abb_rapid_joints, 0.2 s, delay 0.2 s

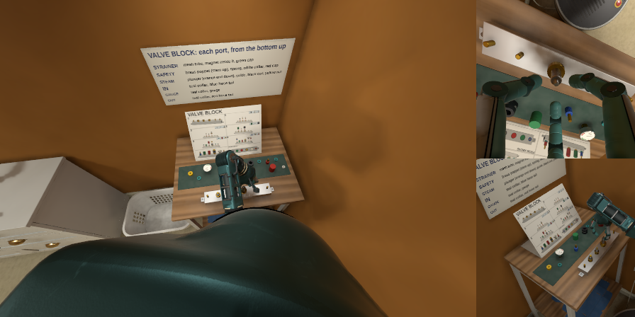R joints -30 10 105 -44 -114 -101, 405 106 113, 0 0 -100, -36 93 0, 44, tips 0 -31 152, 26 15 152, -26 15 152. Torso joints 812. Base. Head 20 57. Camera 95 23 844, 51 18 -84, 34 -94 0
MoveAbsJ [-29.7,9.9,104.8,-44.0,-113.9,-100.5], vmax, fine, tool0;
g_MoveTo 44.1;
Set_thumb [0.0,-30.6,152.3];
Set_index [26.2,15.1,152.2];
Set_middle [-26.0,15.0,152.1];
Set_torso [812.1];
Set_base [0.0,0.0,0.0];
Set_head [19.7,57.0];

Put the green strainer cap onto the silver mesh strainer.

MoveAbsJ [-29.9,18.8,94.7,-39.6,-100.3,-114.4], vmax, fine, tool0;
g_MoveTo 45.5;
Set_thumb [0.0,-31.0,152.3];
Set_index [26.0,15.1,152.3];
Set_middle [-26.7,15.7,152.0];
